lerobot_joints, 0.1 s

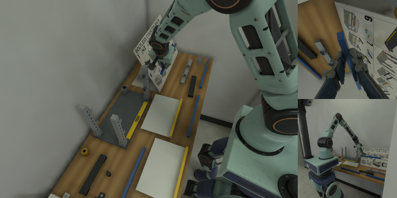R joints -13 34 -32 114 -21 24 88, 499 -233 982, 12 -48 -87, 99 16 6, 11. Torso joints 418. Base. Camera 216 395 1564, 33 -53 -79, -87 -50 -3
{"j1.pos": -13.5, "j2.pos": 34.1, "j3.pos": -32.5, "j4.pos": 113.5, "j5.pos": -21.0, "j6.pos": 24.3, "j7.pos": 88.0, "grip.pos": 8, "t1.pos": 417.6, "forward.pos": 0.0, "left.pos": 0.0, "turn_left.pos": 0.0}

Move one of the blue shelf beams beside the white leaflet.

{"j1.pos": -13.2, "j2.pos": 38.7, "j3.pos": -33.6, "j4.pos": 116.7, "j5.pos": -21.5, "j6.pos": 18.4, "j7.pos": 89.2, "grip.pos": 0, "t1.pos": 417.7, "forward.pos": -0.2, "left.pos": 0.1, "turn_left.pos": 0.0}
